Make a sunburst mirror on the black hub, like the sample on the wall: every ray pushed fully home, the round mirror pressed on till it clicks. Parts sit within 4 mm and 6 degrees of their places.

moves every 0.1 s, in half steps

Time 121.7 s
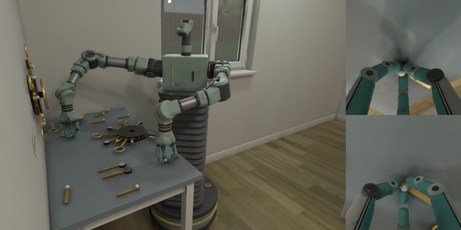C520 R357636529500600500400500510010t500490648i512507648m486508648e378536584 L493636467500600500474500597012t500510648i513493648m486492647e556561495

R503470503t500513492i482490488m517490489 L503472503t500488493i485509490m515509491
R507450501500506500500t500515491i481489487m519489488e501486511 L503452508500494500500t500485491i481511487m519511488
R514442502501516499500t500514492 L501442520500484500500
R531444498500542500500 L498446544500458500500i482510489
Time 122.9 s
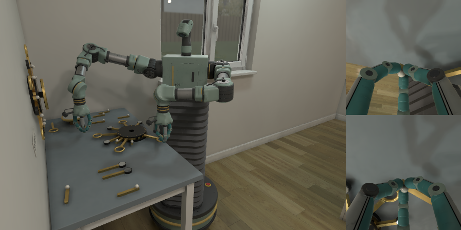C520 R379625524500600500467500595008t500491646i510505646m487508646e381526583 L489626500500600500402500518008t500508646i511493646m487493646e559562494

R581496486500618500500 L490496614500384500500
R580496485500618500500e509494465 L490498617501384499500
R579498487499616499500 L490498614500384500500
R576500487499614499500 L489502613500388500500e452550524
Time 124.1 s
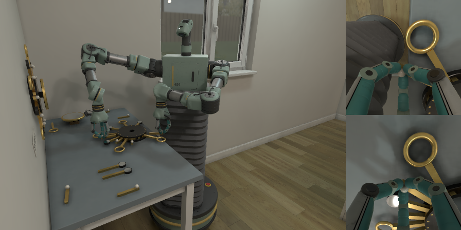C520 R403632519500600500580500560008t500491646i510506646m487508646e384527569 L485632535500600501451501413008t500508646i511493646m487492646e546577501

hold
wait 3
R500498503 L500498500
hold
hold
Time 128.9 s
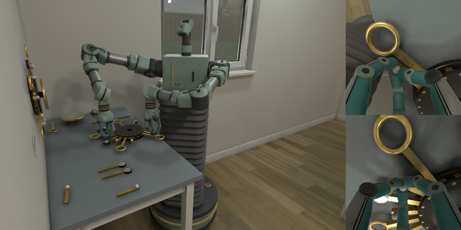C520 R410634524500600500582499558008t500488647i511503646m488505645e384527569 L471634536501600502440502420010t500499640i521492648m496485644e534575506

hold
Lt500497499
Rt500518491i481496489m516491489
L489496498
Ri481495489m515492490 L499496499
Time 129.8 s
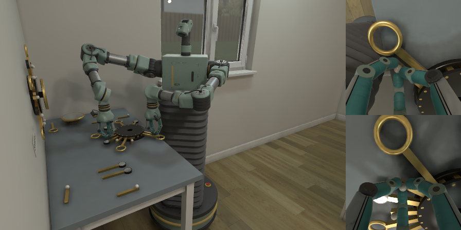C520 R410634524501600501582499558008t500488647i509508646m487506645e384527569 L473634535499600501440500420008t500501642i520494648m495487645e536575505

Li474509487m510515491
Ri484489489m517490489
hold
L503498503
hold
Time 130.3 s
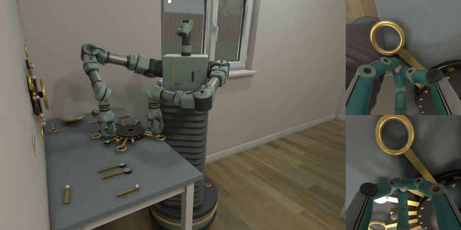C520 R411634524501600501582498558008t500489647i509508646m487506645e384527569 L474634535498600501440500420005t500502642i520495648m496491643e538576504

Rt500508496i492494495m509495495 L503492503
Rt500499500i499500500m501500500 L504482501
R501496501t500498500i501501500m499501500 L504468496
Rt500498500i502501500m498501500 L506456487
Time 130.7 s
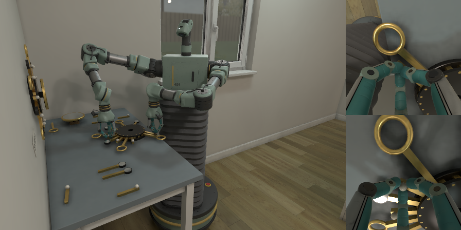C520 R411634524502600501582498558012t500486647i510509647m486507646e384527569 L474631535498600501440500420000t500502642i510497644m497491643e538574503

R501488501t500497499i503502499m497502499 L513454461501500499500t500495498i485505492m506510494e520470483
R501476501t500491500i508504500m493505500 L524462425t500494497i485506491m507511493e540472476
R501468501t500485500i513506500m488508501 L530478409t500504505i498498502m496504504
Rt500488500m491506501 L523488432t500503504
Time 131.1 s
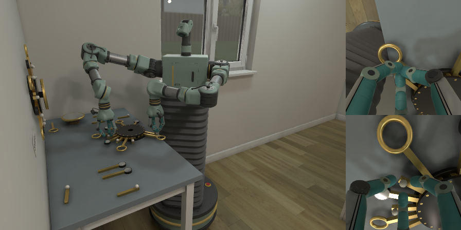C520 R411631524502600501582498558033t500475647i519513646m478512646e384525570 L478625523499600502440501420000t500504645i511496646m494492645e543569500

R503486503 Lt500502503i497499501
Ri504501500 Lt500499501i494501500m502505500
Li494503499m504505499
Li497501499m502503499
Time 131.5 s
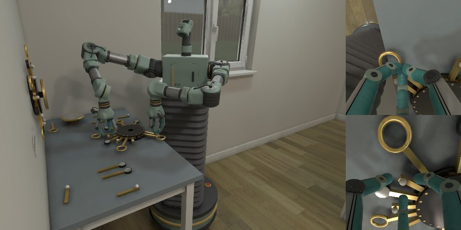C520 R411630524502600501582498558041t500471647i525515646m475514646e384525571 L478625521499600502440501420000t500506648i508496648m493495648e546569499

Lt500495497i493503496m506505496
Li493503496m506505496
hold
R503484503 L503490503t500499499i496502498m502503498
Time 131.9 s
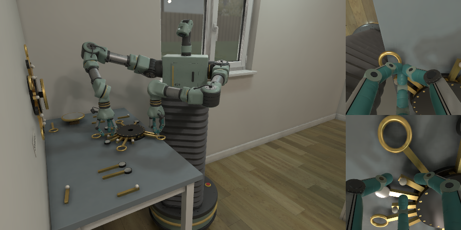C520 R411630524502600501582498558042t500471647i525515646m475514646e384525571 L478625521499600501440501420000t500505647i508496647m494495647e546569499

R502468504499500501500 L503480503t500509500i504497499m494498499
R502454504 L501468501t500517500i512493499m486494500
R503448503497500503500 L501464501t500518500i513492499m485493500
R503458503 L502472504
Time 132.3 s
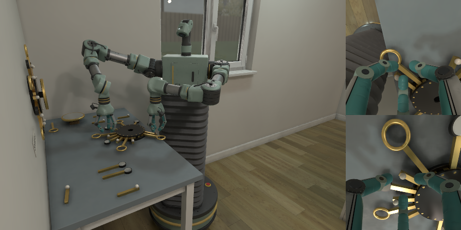C520 R411623524501600500582500558042t500471647i525515646m475514646e384522574 L478621521499600501440501420027t500522647i518490646m482490647e545566498

L503482503
hold
hold
R501496501 L501498501
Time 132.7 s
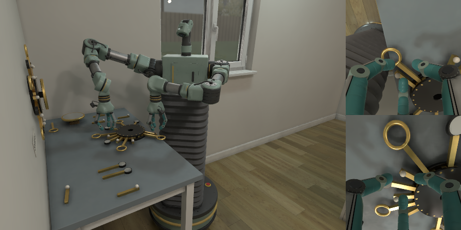C520 R411621524500600500582500558042t500471647i525515646m475514646e384520575 L478619521499600502440501420034t500525647i521488646m478488647e545565498

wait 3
L503498503
hold
L503498503
hold
hold
B500500499
B500503493
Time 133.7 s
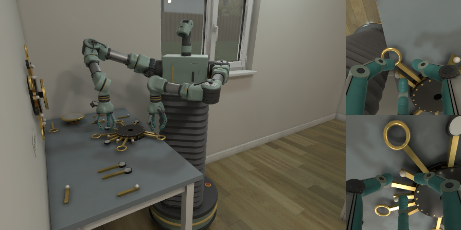C520 R410621525500600500582500557042t500471647i525515646m475514646e384520575 L478620521499600501440501420034t500525647i521488646m478488647e545565498

B500507483
B500511472
B500515461
B500519451
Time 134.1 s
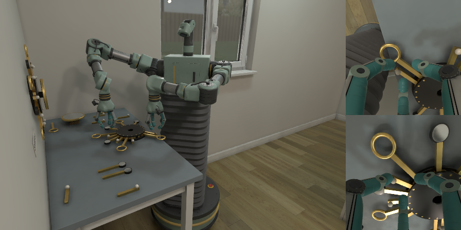C520 R409621534500600500586500550042t500471647i525515646m475514646e387520584 L476620524500600502433501426034t500525647i521488646m478488647e542565496

B500523441
L503498503 B500525433
B500528427
B500530422
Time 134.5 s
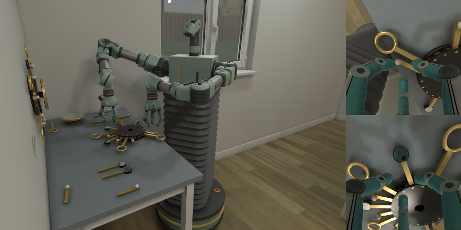C520 R409621555500600500594500533042t500471647i525515646m475514646e396520607 L473620533500600502420501440034t500525647i521488646m478488647e533565493

B501532417
B501533414
B501533414
B501533415
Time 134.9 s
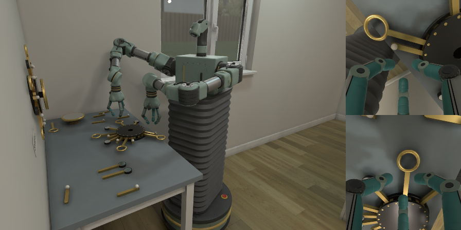C520 R414621580500600500600500510042t500471647i525515646m475514646e414520634 L471620544500600502408501460034t500525647i521488646m478488647e520565491

B501532417
B501531421
B500528426
B500526433
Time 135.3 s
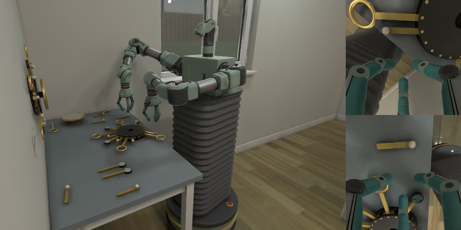C520 R424621602500600500599500488042t500471647i525515646m475514646e436520655 L472620554501600502402501481034t500525647i521488646m478488647e507565492

B500523440
B500519450
B500515459
B500511470
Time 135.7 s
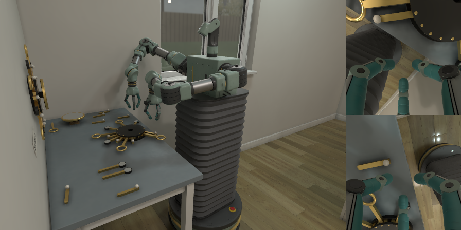C520 R432621614500600500597500474042t500471647i525515646m475514646e453520666 L473620560501600501400501494034t500525647i521488646m478488647e500565494

B500508481
hold
hold
hold
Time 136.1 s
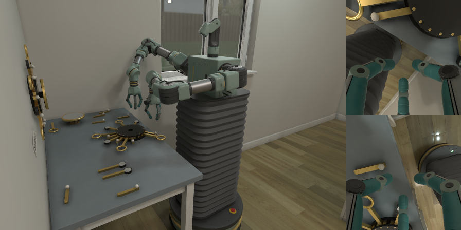C520 R434621616500600500596500472042t500471647i525515646m475514646e457520668 L474620561501600501400501497034t500525647i521488646m478488647e498565495

hold
hold
hold
L503498497500506500500
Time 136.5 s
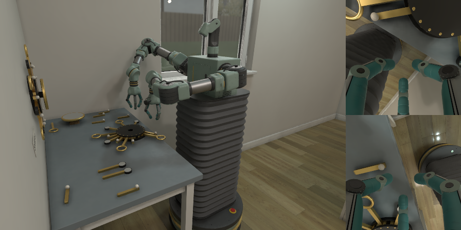C520 R434621616500600500596500472042t500471647i525515646m475514646e457520668 L474620561501600501400501497034t500525647i521488646m478488647e498565495

L504498496500516500500
L504498490500542503500
L505498483500566503500
L506496476502590504500
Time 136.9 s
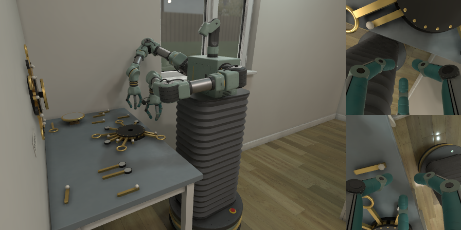C520 R434621616500600500596500472042t500471647i525515646m475514646e457520668 L474620560500600501402500522034t500525647i521488646m478488647e498563493

L505496473500604503500
L508496473500610503500
L505496473499612504500e507466477
L505498473499612504500e510472474
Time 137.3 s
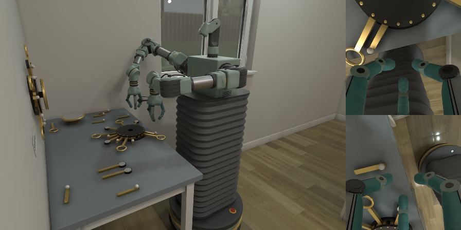C520 R434621616500600500596500472042t500471647i525515646m475514646e457520668 L474620555499600501433498575034t500525647i521488646m478488647e499556489

L505498473499614504500
L505496473499614504500
L507498471499614504500
L507498471499612504500
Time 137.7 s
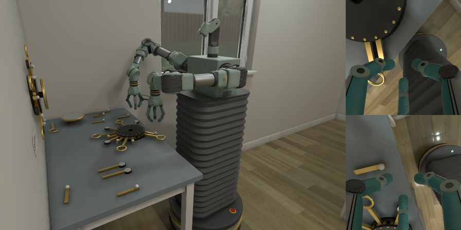C520 R434621616500600500596500472042t500471647i525515646m475514646e457520668 L475620551497600502493498600034t500525647i521488646m478488647e501551485

L507498471498612506500
L505496473496612504500
L507496474496614504500
L507498471496612504500
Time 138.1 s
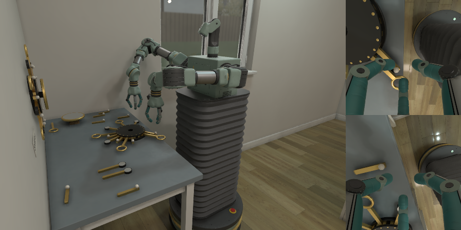C520 R434621616500600500596500472042t500471647i525515646m475514646e457520668 L475620546496600502554501584034t500525647i521488646m478488647e503544482

L507498471496612504500e513474482
L507498471496612504500e513478482
L507498471493614505500
L505502473493614505500
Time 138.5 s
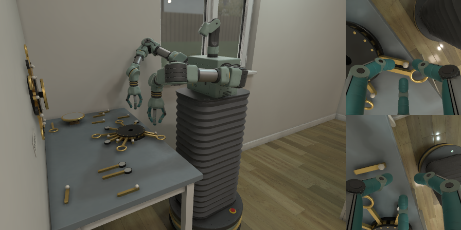C520 R434621616500600500596500472042t500471647i525515646m475514646e457520668 L476620541494600502594504534034t500525647i521488646m478488647e505540479

L505508473493612505500
L506522476493606505500
L506536476495596503500
L506540481496572504500
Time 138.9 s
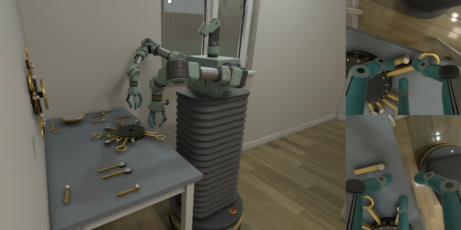C520 R434621616500600500596500472042t500471647i525515646m475514646e457520668 L476624537493600502597507475034t500525647i521488646m478488647e507536477

L505536488499546501500
L504522496499522501500
hold
hold
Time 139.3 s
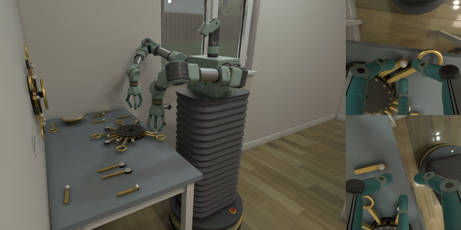C520 R434621616500600500596500472042t500471647i525515646m475514646e457520668 L477628536493600502592507461034t500525647i521488646m478488647e506538477

L503498500
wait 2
L503506500t500499500i499500500m502501500
L502514504501502499500t500494498i494503498m507504497
L502524504t500496500i498501500m503502500
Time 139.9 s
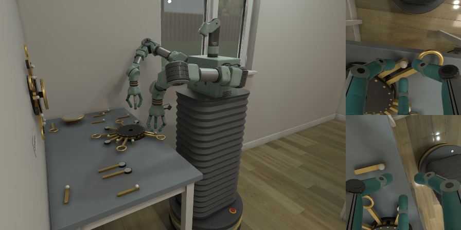C520 R434621616500600500596500472042t500471647i525515646m475514646e457520668 L477629536493600502592507461031t500524646i520488646m480489646e506539477

L502526504t500496499i496502499m505502499
L503522500t500492497i491506496m510505496
L503516500t500499500i499501500m502501500
L503510500t500494498i494504497m506504497
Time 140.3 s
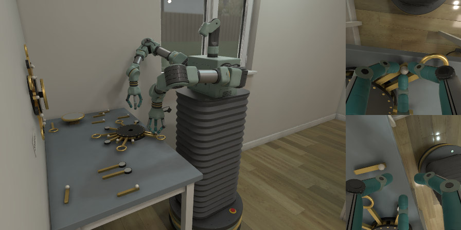C520 R434621616500600500596500472042t500471647i525515646m475514646e457520668 L476633537494600503592507460015t500516644i513493644m488493644e505542478

L503508500t500504502i504497503m494497503
Lm494497503
Lm493496503
Lm497498501
